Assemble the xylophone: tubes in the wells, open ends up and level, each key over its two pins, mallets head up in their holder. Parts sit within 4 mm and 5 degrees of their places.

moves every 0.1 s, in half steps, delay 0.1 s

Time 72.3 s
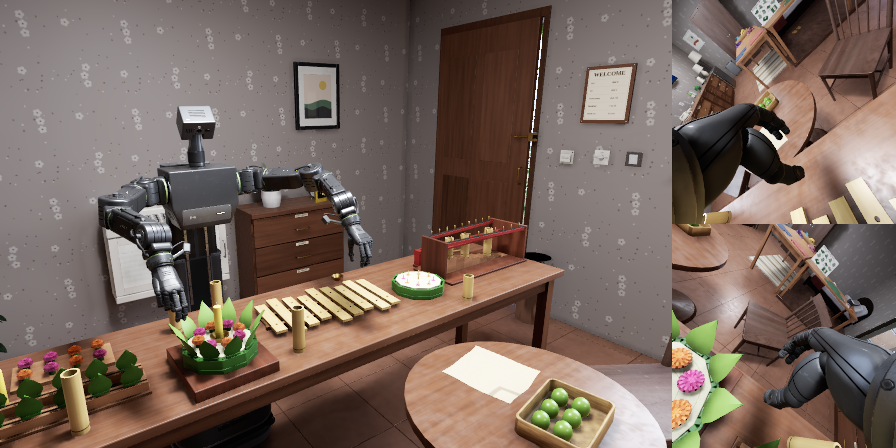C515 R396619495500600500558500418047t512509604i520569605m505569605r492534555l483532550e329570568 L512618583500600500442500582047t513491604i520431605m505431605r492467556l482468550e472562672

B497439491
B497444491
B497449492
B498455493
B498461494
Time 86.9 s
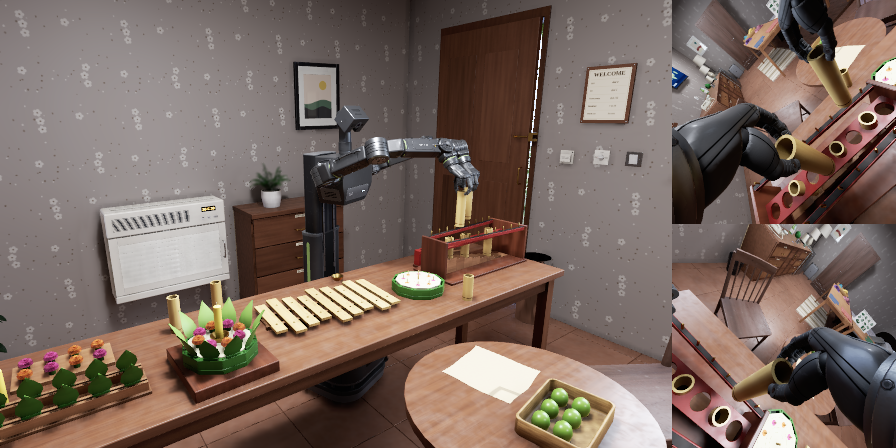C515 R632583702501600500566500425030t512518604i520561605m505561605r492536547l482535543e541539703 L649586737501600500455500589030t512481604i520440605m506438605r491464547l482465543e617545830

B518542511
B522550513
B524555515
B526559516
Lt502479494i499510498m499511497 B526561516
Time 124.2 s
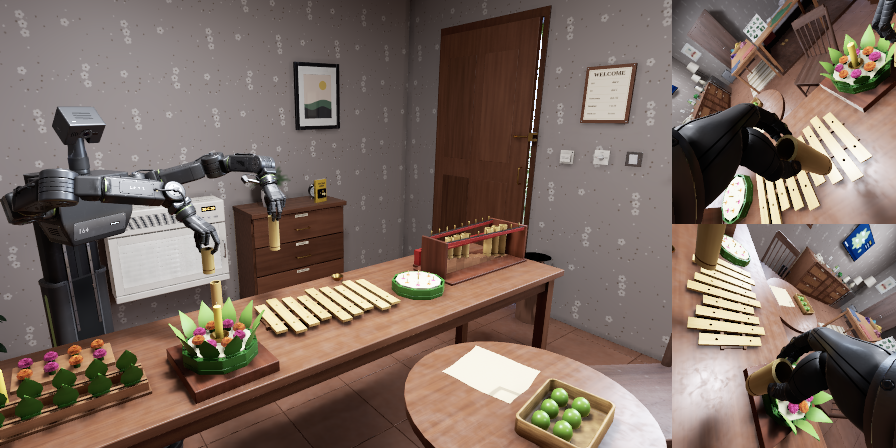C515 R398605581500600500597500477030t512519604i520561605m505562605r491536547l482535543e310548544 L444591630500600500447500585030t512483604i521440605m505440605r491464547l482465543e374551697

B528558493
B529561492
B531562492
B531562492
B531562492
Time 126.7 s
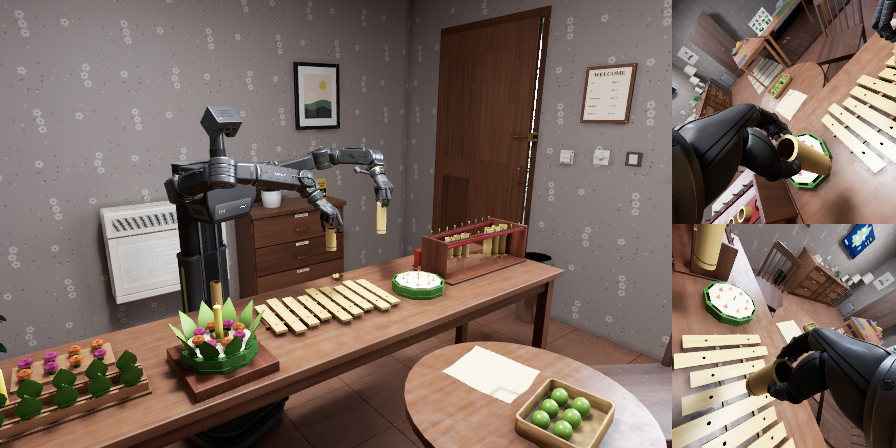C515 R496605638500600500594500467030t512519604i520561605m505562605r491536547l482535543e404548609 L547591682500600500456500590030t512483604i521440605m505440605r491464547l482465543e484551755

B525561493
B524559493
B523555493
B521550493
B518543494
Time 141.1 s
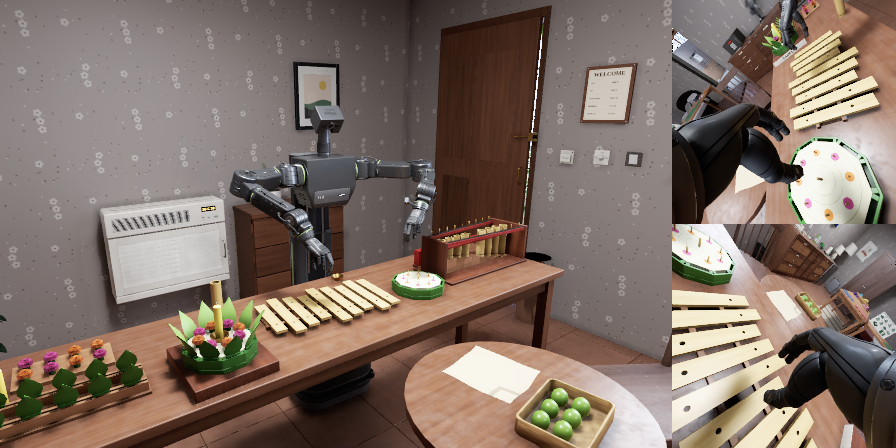C515 R480637618501600501585500448047t512509605i520569605m506569605r491534555l482533550e408567672 L570623664500600500558500582043t512489605i520433606m505433605r492466555l482467550e599568758

B499492482
B500495490
B502492482
B505485465
B506478449
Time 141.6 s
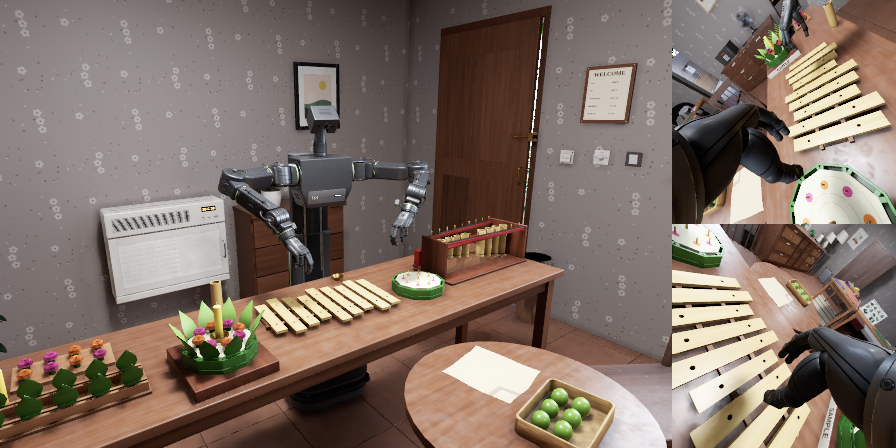C515 R464636617500600500581500441047t512509605i520569605m506569605r491534555l482533550e394566676 L557623655499600499564501577043t512489605i520433606m505433605r492466555l482467550e591568745

B507473438
B507470431
B508470430
B507472435
B506476444
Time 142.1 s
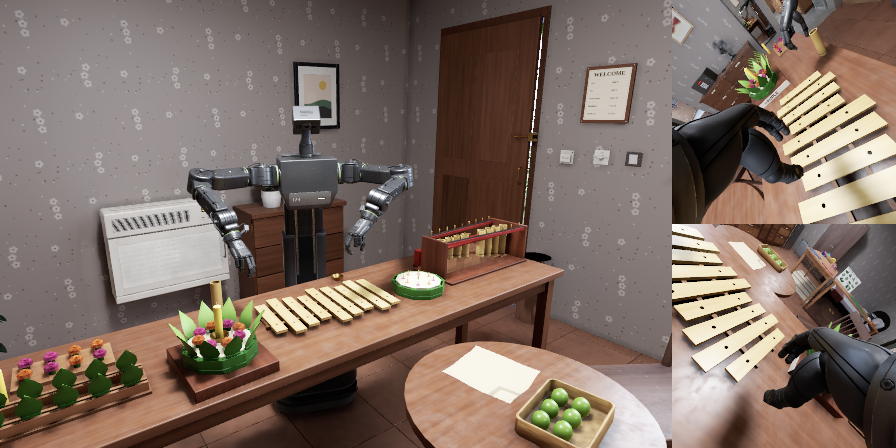C515 R412637614501600501565500424047t512509605i520569605m506569605r491534555l482533550e361567687 L511623629500600500580500560043t512489605i520433606m505433605r492466555l482467550e569568710

B505481456
B503488471
hold
hold
hold
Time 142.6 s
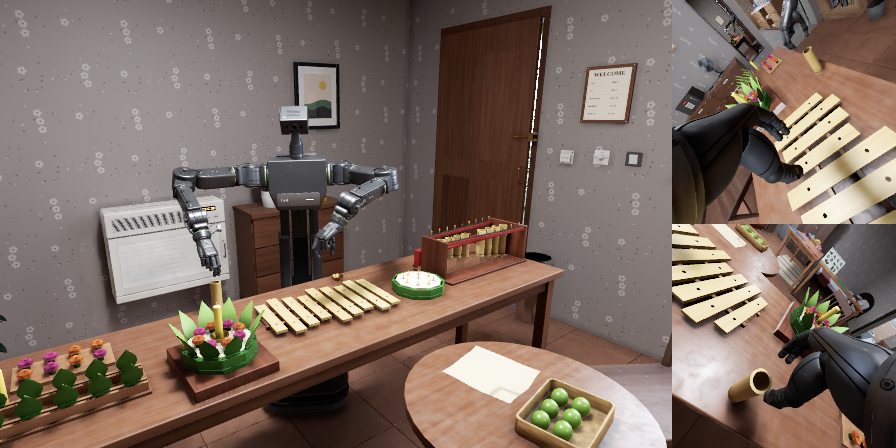C515 R388637617501600501555500417047t512509605i520569605m506569605r491534555l482533550e342566698 L488623621500600500587500550043t512489605i520433606m505433605r492466555l482467550e551568692

hold
hold
hold
hold
hold
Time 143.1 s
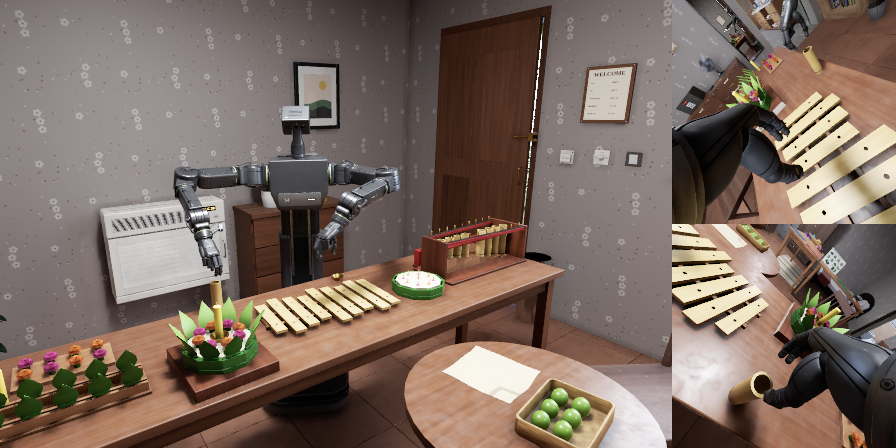C515 R389637617501600501556500417047t512509605i520569605m506569605r491534555l482533550e343567698 L489623621500600500586500550043t512489605i520433606m505433605r492466555l482467550e552568692

hold
hold
hold
R500502503 L500502503
R498520506 L500520503
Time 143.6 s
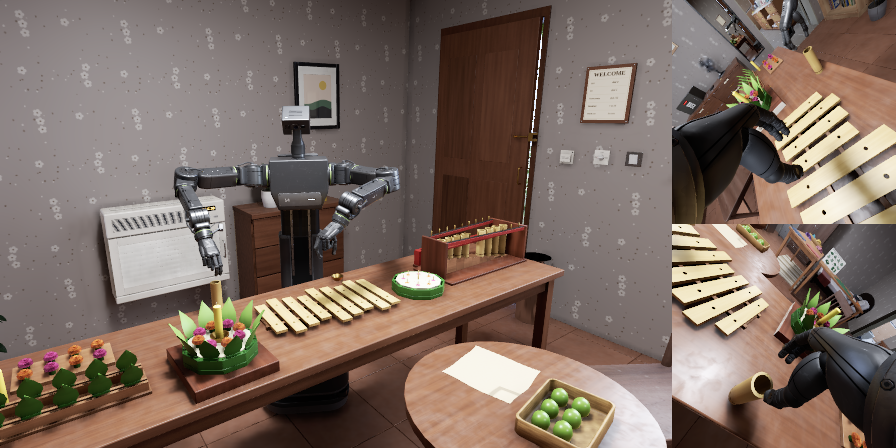C515 R389637617501600501556500417047t512509605i520569605m506569605r491534555l482533550e343567698 L489623621500600500586500550043t512489605i520433606m505433605r492466555l482467550e552568692

R495536511499500502500 L500546503
R496534509 L499576504
L499598504
L499612504e480558491
R500498503 L499616504e476562493
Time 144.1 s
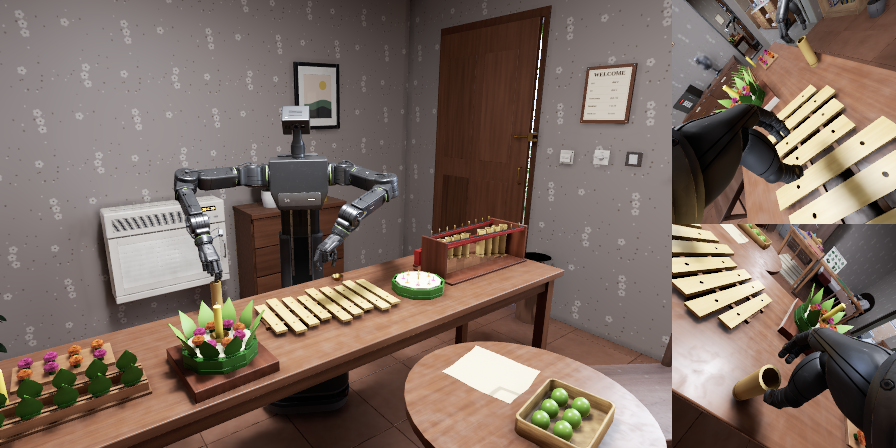C515 R388642618500600500556500417047t512509605i520569605m506569605r491534555l482533550e343569698 L489637622500600500586500550043t512489605i520433606m505433605r492466555l482467550e550574692

L499614504500502500500e472564495
R500498503 L499610504e467566494
L500594503
L500570503
L500540503
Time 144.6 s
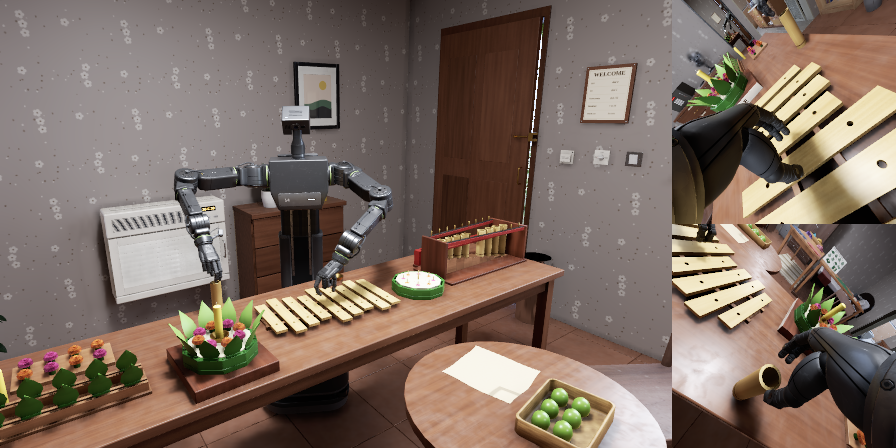C515 R388642618500600500556500417047t512509605i520569605m506569605r491534555l482533550e343569698 L488659622500600501587500549043t512489605i519433606m505433605r492466555l482467550e545588691

hold
hold
hold
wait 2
R502510504 L502510504
R502524504 L502524504499498502500
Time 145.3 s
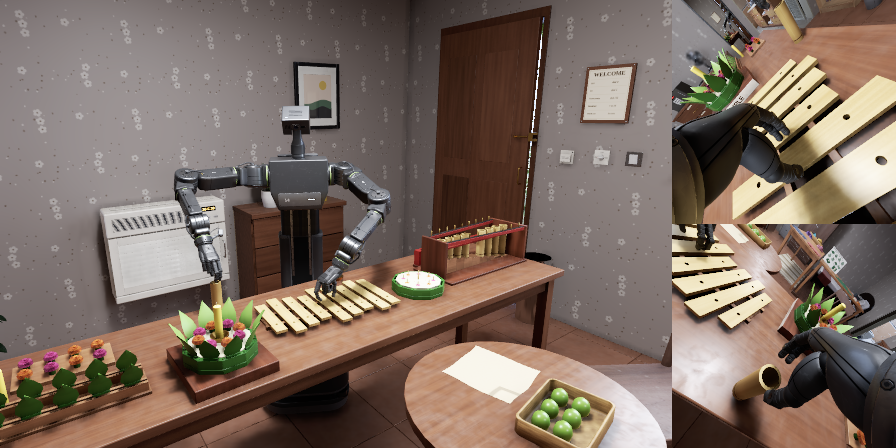C515 R388642618500600500556500417047t512509605i520569605m506569605r491534555l482533550e343569698 L488665622500600500587500549043t512489605i520433606m505433605r492466555l482467550e543591691

R502536504 L502532504
R503538502 L502530501
R503526502 L500520503
L503508502498500499500
L502502504
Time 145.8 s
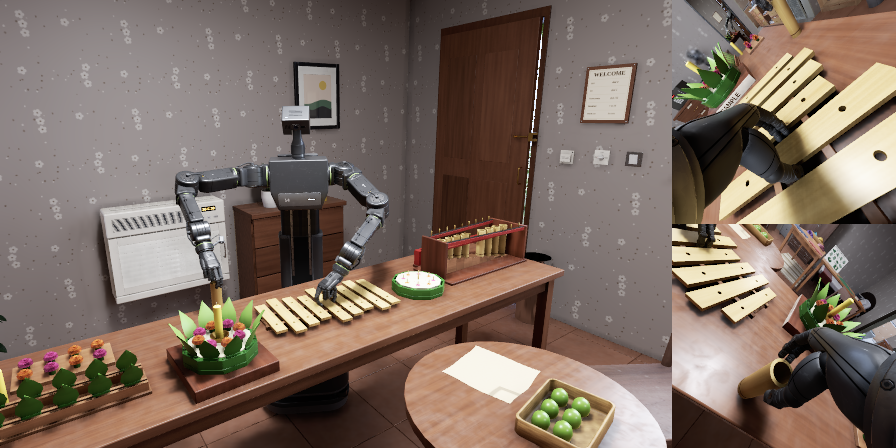C515 R388649619500600500556500417047t512509605i520569605m506569605r491534555l482533550e344571697 L488670622499600500586501550043t512489605i520433606m505434605r492466555l482467550e542595691

Rt500503500i500497500m500497500 Lt500497500i500503500m500502500
Rt500509500i500495500m500492500 Lt500495500i500505500m500505500
Rt500510500i500495500m500490500 Li500505500
Rt500505500i500495500m500495500 Lt500499500i500501500m501500500
R500498503t500501500i500495500 Lt501494499i500502499m500502499r500500499l500500499
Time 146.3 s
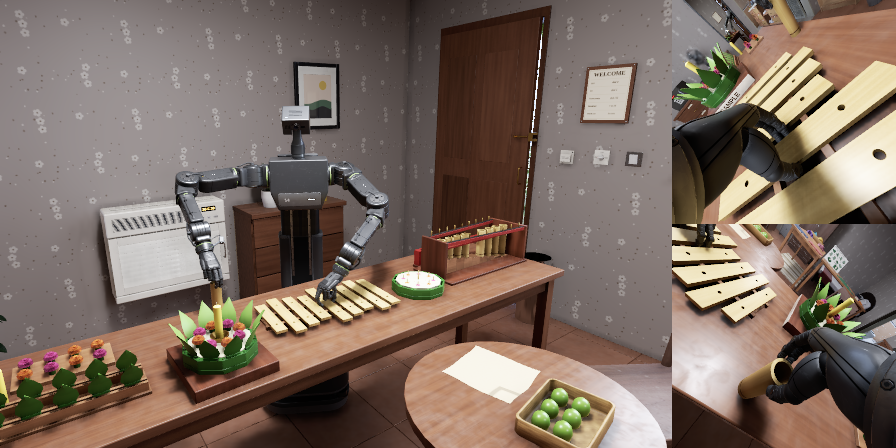C515 R388649619500600500556500417034t513516605i520564605m506562605r491534555l482533550e344572696 L489671622500600499587500550038t512487605i520436606m505437605r492466555l482467550e542595691

Rt500499500i500495500m499500500 Lt501487498i500505499m500504499r500500497l500500498
Rt500504499i499500500m500497499 Lt501484497i500507499m500507498l501500498
Rt501511498i499498500m500495499r500500498l501500499 Lt501486497l501500498
R503494502t501510499i499499500l501500498 L500494503t501485497i499509499m500509498r500500498l501499498
R508474503t501510498i500497499r500500498 L502476504r500500498
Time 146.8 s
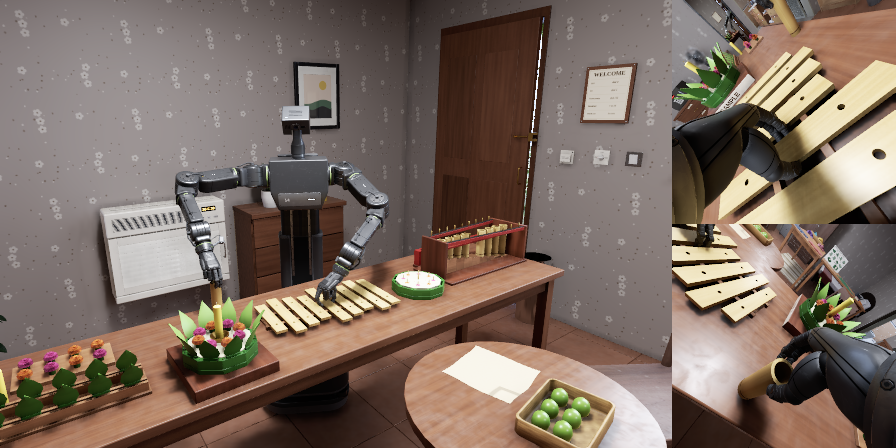C515 R388649619500600500556500417032t513517604i520562605m506562605r491534554l482533549e344572696 L489671622500600499587500550035t513484604i520436605m506436605r492466553l482467548e542595691

R520450507i500496499m500494498r500500498l501500498 L511454505500502500500r500500498l500500498
R552434513t500511498i500494499m499491498r500500498l501500498e505464496 L536430515500510500500r500500498l500500498
R588432518499498502500r500500498e517458483 L561414528500516500500e561454521
R613434524t500512498i499494499r500500498l500500498e528460471 L582406536500522500500r500500498l500500498e573450535
R622434525t500515497r500500498l500500498e534464465 L592402540502524501500e572452541
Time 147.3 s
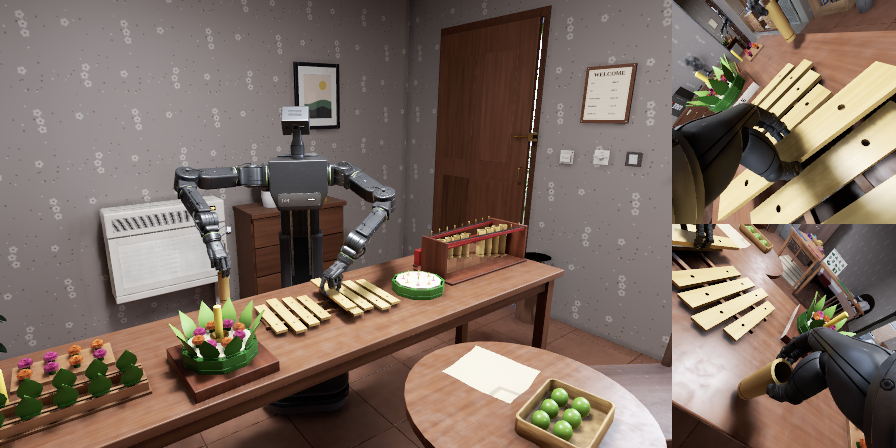C515 R398639620500600500556500417031t513517605i520560605m505561606r492534551l483533546e344567696 L495659625500600499589500545035t513485604i520437606m506437605r492466550l482466545e549590693

R622436525t501516496i499494499m500491497r500500498e539466462 L592404540502526501500e567458545
R620436524501498498500r500501498l500500498e546466459 L592402540502526501500r500499499l500499499e560460547
R620436524r500501498e553466456 L592400540500526500500e554460545
R620436524e558466456 L592400540500526500500e548462543
R620438524500498500500e566464456 L592402540503526500500e538464539
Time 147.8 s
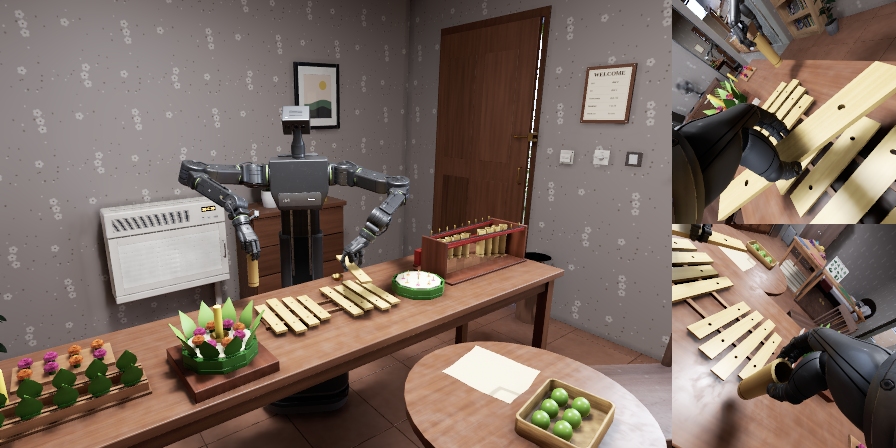C515 R424625625500600500557500418030t513518604i520560605m505561606r492535548l482533544e353558689 L515637633500600499596500527035t513485604i520437606m506437605r492465548l482466543e564579704

R620436524e572462458 L590404539503524500500m499508498r500499499l500499499e532466535
R620436524e578462459 L576418534503522500500e522472528
R618436524t500515497r500501499l500501500e583462463 L559434527500518500500e516478519
R618436524e587464466 L535460517
R616438523498498499500e591464471
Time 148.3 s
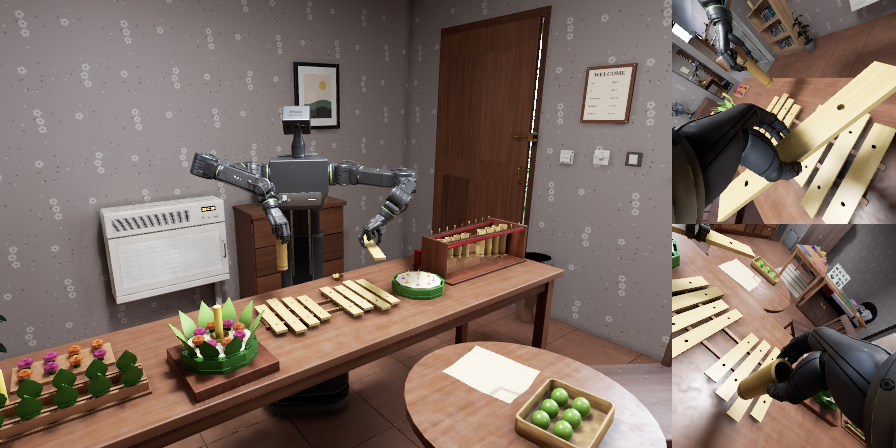C515 R451611630499600500557501418030t513518604i520560605m505561606r492535548l482534543e368550680 L532620640500600499599500511035t513485604i520437606m505437605r492464547l481465543e571572712

R616438523e595466476 L502492504
R613438524e594470481
R598446520501498498500e584474488
R576458517 L498498503
R544474511
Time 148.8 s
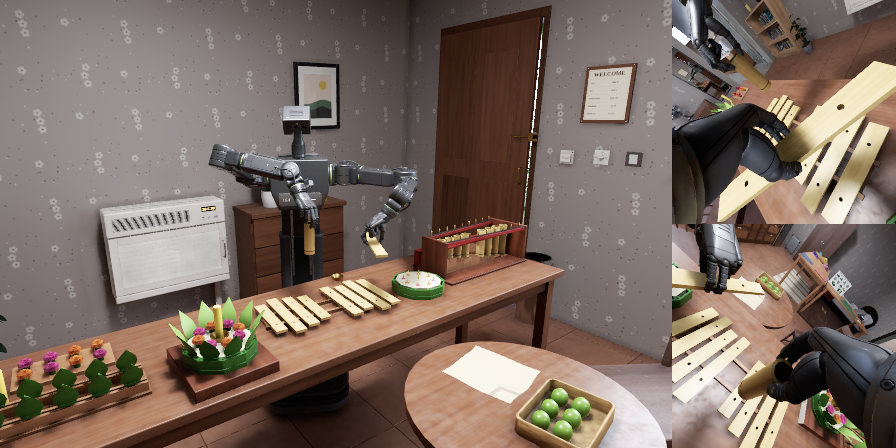C515 R476598635499600500558501419030t513518605i520560605m505561606r492535547l482534543e388542675 L533619641500600499599500510035t513485604i520437606m505437605r492464547l481465543e572571713

hold
Rt499516496r500501499l500501499
hold
hold
hold
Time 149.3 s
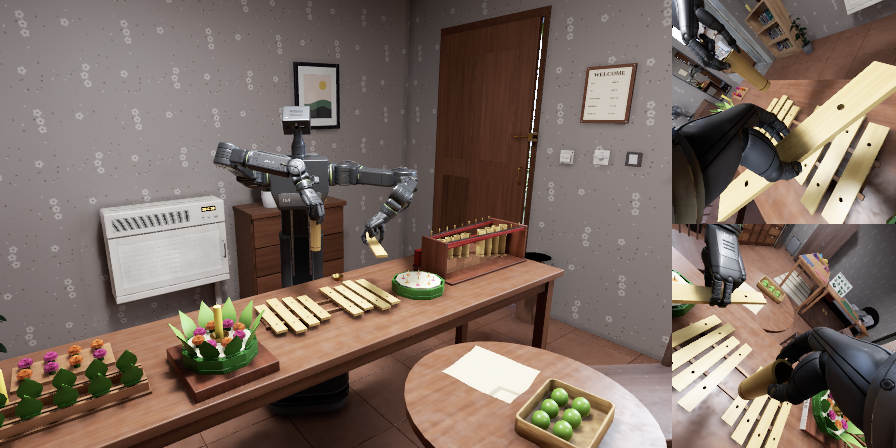C515 R480596636500600500558500419030t512518604i520560605m505561606r492536547l482535543e393540675 L533619641500600499599500510035t513485604i520437606m505437605r492464547l481465543e572572713

hold
R496500502
R493500503 L495498504
hold
R495498504
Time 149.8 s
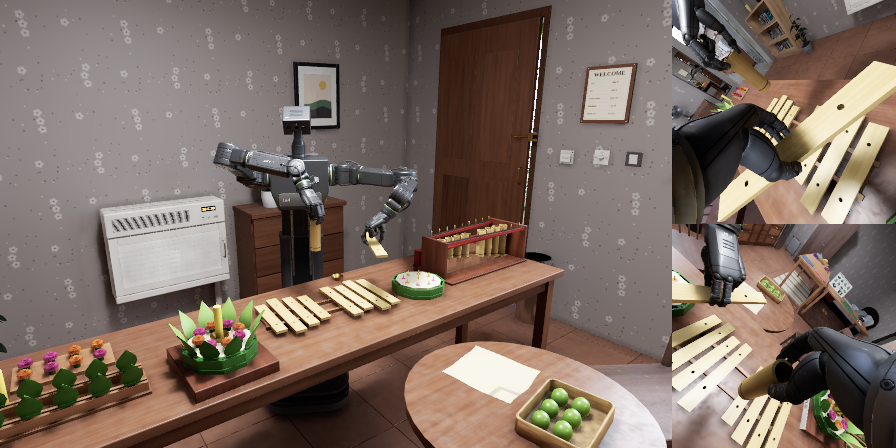C515 R479596636500600500558500419030t511518604i520560605m505561606r492536546l481535542e393541675 L533619641500600499599500510035t513485604i520437606m505437605r492464547l481465543e572572713

hold
hold
Rt502515497
B498505503
B494516509
B488530516
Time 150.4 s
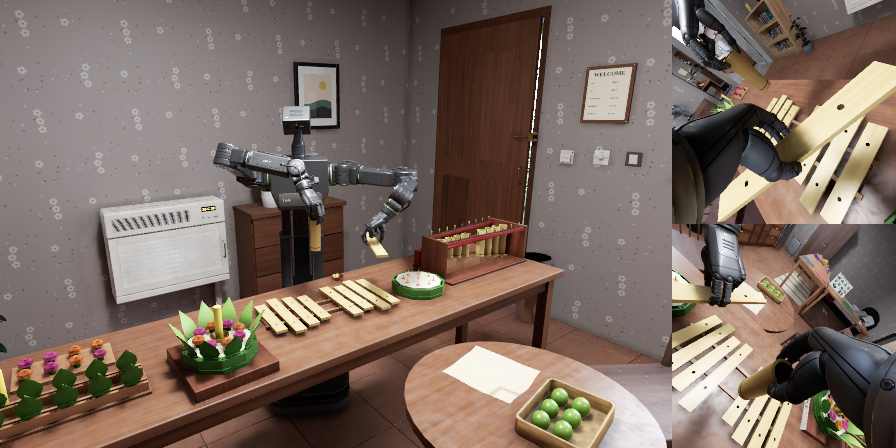C515 R480596636500600500559500419030t512518605i520560605m505561606r492536546l481535542e394541675 L534619642500600500599500511035t513485604i520437606m505437605r492464547l481465543e573572714

L510498507 B484542522
B480550527
B478554529
B478554529
B481550526
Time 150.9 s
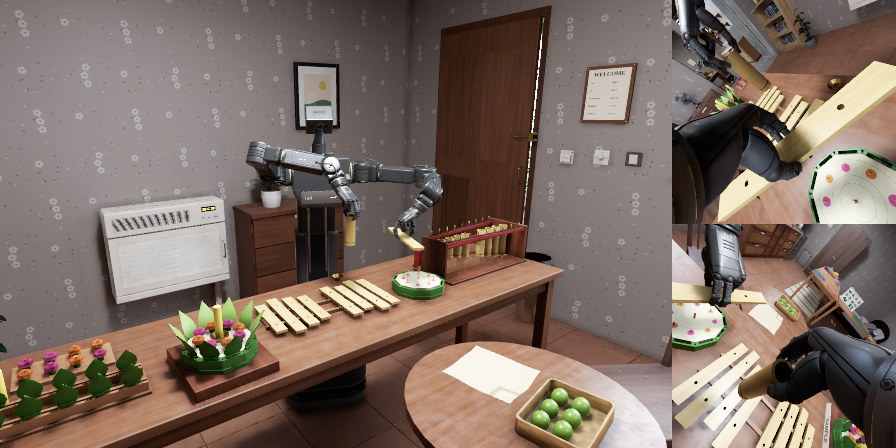C515 R512596650500600500565500424030t512518605i520560605m505561606r492536546l481535542e422540682 L565619660500600499598501519035t513485604i520437606m505437605r492464547l481465543e598572735

B484542523
B488531517
B493517510
B497508505
L490496497501500498500 B498511506
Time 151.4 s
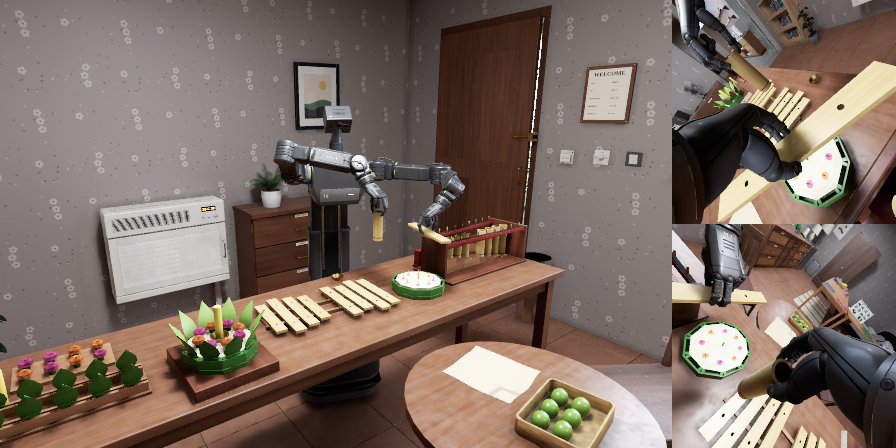C515 R540596665499600500571500429030t512518605i520560605m505561606r492536546l481535542e447541690 L592619679499600499597501526035t513485604i520437606m505437605r492464547l481465543e618572755

B496523512
Lt500485497m500508498 B493536520
B490547526
B489554529
B488555530
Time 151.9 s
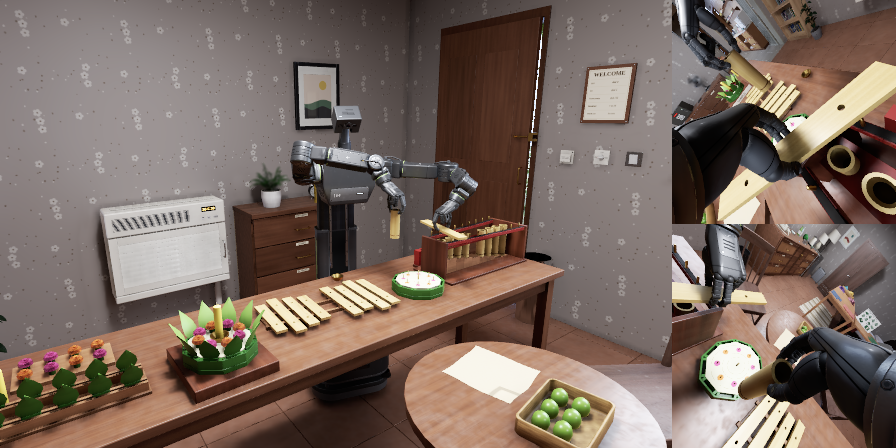C515 R562596675500600500575500434030t512518605i520560605m505561605r492536546l481535542e466540694 L614619692500600500595500532035t512485604i520437606m505437605r492464547l481465543e633572769

B489553530
B490547527
B492538521
B494527515
B498514508
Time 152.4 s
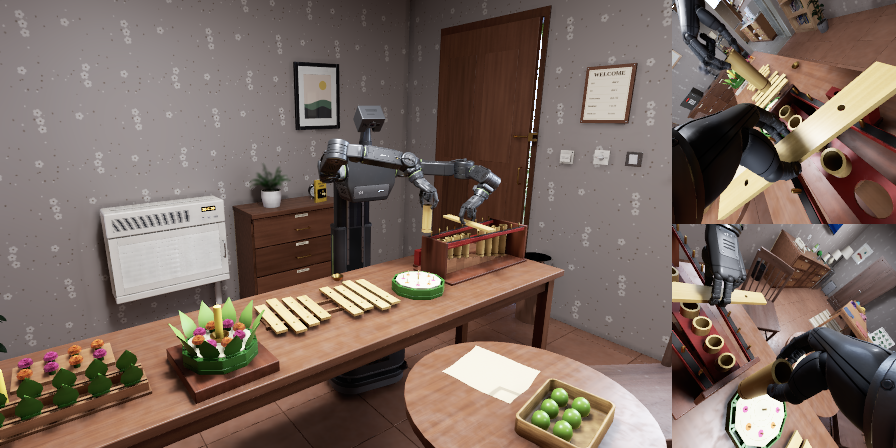C515 R596596695499600500581500441030t512518605i520560605m505561605r492536546l481535542e499541704 L645619716500600499591501541035t512485604i520437606m505437605r492464547l481465543e658571795

B500508504
B500513507
Rt500515497 B499527515
B498540522
B498549527
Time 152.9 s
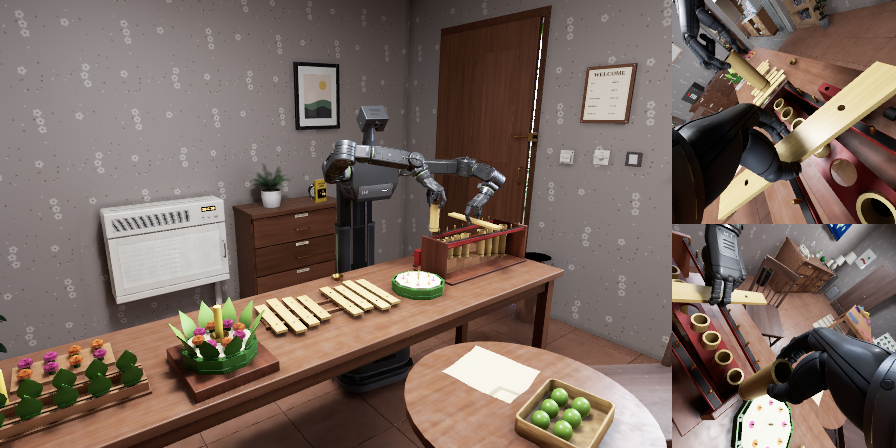C515 R606596700501600501583500444030t512518605i520560605m505561605r492536546l481535542e511541707 L655618724501600500590499544035t512485604i520437606m505437605r492464547l481465543e666572804

B498554530
B498556530
B498553528
B498546525
R491498499 B498537521
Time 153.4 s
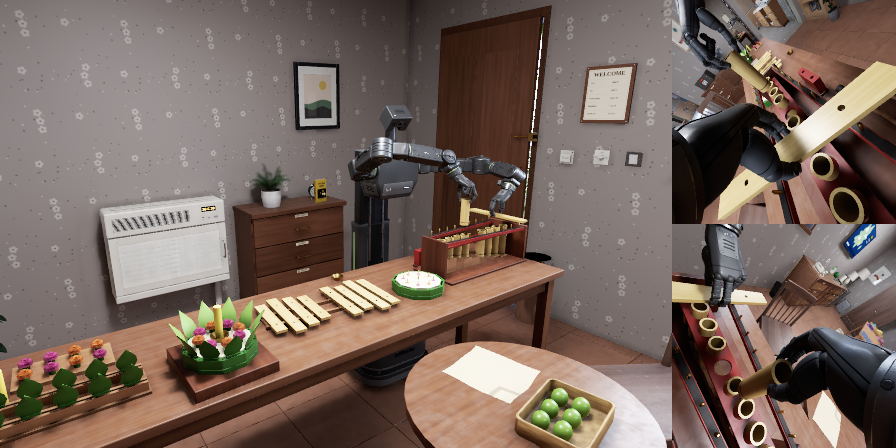C515 R645596724499600500589501454030t512518605i520560605m505561605r492536546l481535542e546541719 L691619752500600500584500554035t512485604i520437606m505437605r492464547l481465543e691572831

B499525515
B500512507
hold
hold
hold
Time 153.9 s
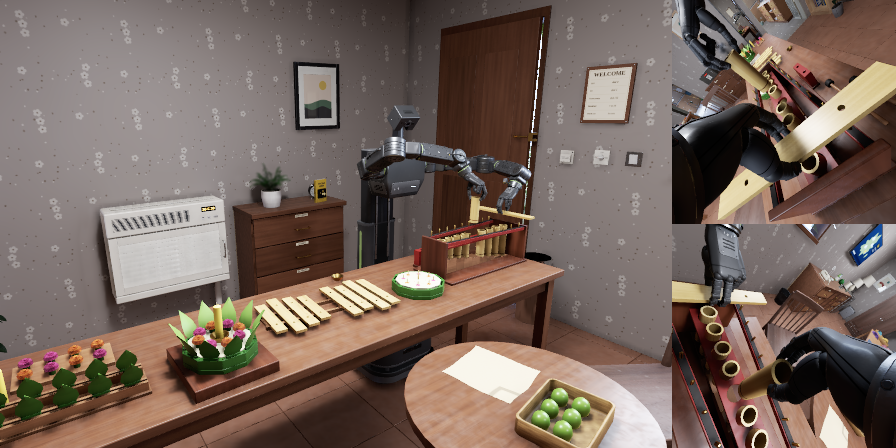C515 R656596732499600500590500457030t512518605i520560605m505561605r492536546l481535542e560541725 L701619762500600499582500557035t512485604i520437606m505437605r492464547l481465543e700571843

hold
hold
hold
hold
hold
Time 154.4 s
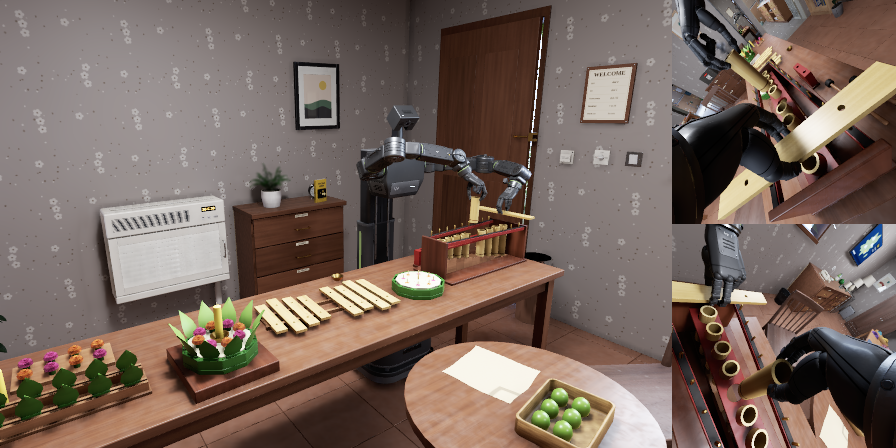C515 R656596732500600500590500457030t512518605i520560605m505561605r492536546l481535542e561541725 L701619762500600499582500557035t512485604i520437606m505437605r492464547l481465543e700572844

hold
hold
hold
R500532503500500497500 Lt502485497
R502568504
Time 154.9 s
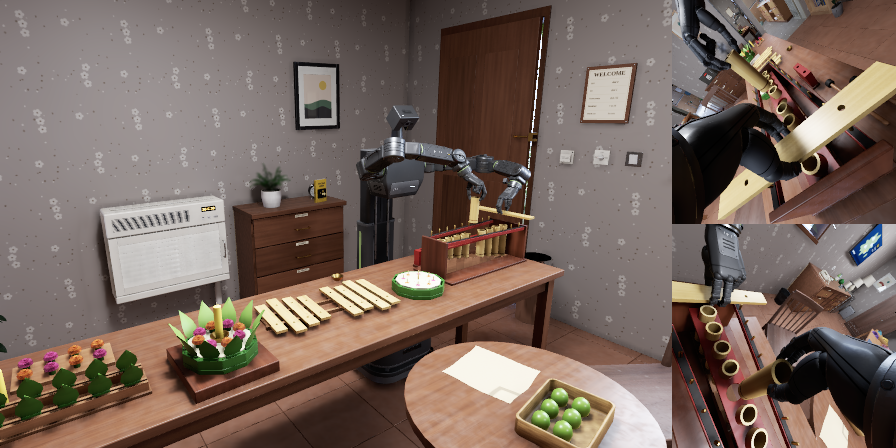C515 R656596731500600500590500457030t512518605i520560605m505561605r492536546l481535542e561541725 L700619762500600500582500557035t512485604i520437606m505437605r492464547l481465543e700572843

R500592503500502497500
R499588504e516540492
R498558503
R496528502498500499500
hold
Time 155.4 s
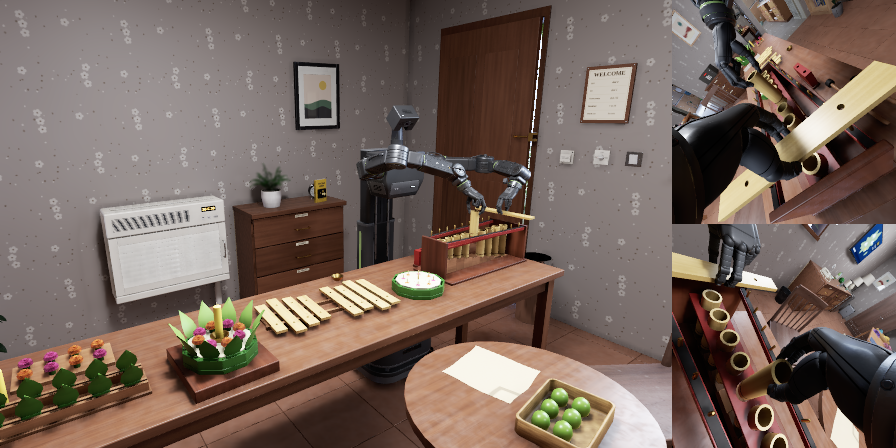C515 R656613732501600500590499456030t512518605i520560605m505561605r492536546l481535542e564548723 L700619761500600500582500557035t513485604i520437606m505437605r492464547l481465543e700572843

hold
hold
R497502498503500500500
R498508496
R498508496
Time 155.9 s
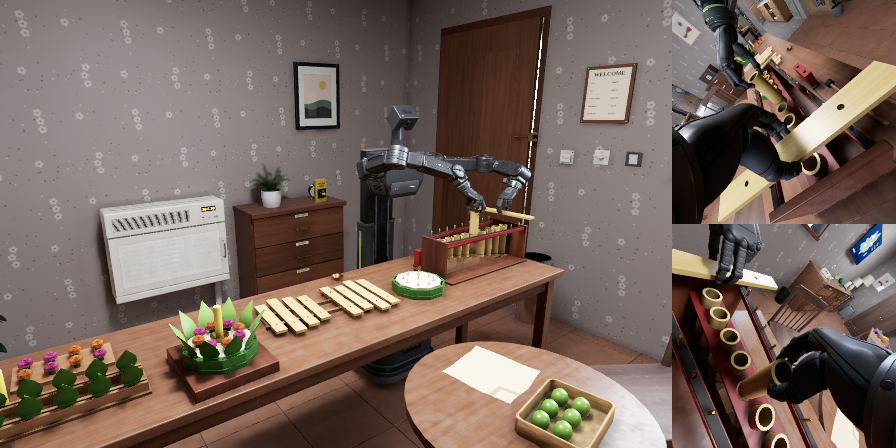C515 R656614732501600500590499456030t512518605i520560605m505561605r492536546l481535542e564549723 L700619762500600500582500557035t513485604i520437606m505437605r492464547l481465543e700572843

R497508498
R497508500
R497512500
R497514500
R497514500
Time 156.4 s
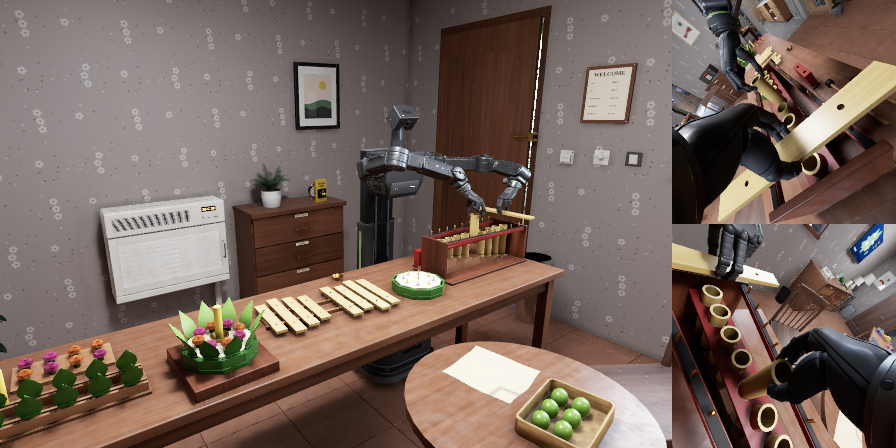C515 R656616731501600501590499456030t512518605i520560605m505561605r492536546l481535542e564550723 L700619762500600500582500557035t513485604i520437606m505437605r492464547l481465543e700572844

hold
R496504502
hold
hold
hold
R497526500 L498518499500502500500
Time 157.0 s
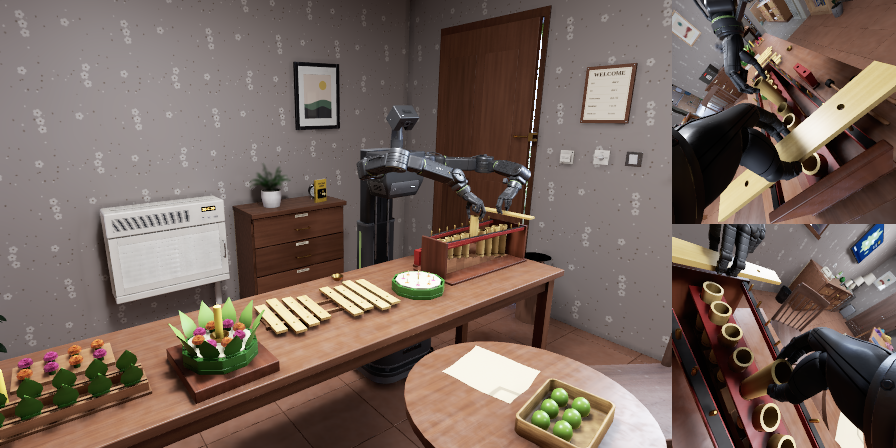C515 R656618731501600500590499456030t512518605i520560605m505561605r492536546l481535542e564551722 L700619762500600500582500557035t513485604i520437606m505437605r492464547l481465543e700572844

R497556500 L502534497500504500500
R497584500e517544497 L502532497
R497590500 L501516498500502500500
R496576502500500500500 Lt500485497
R496554502t500511498i499496499m501493498
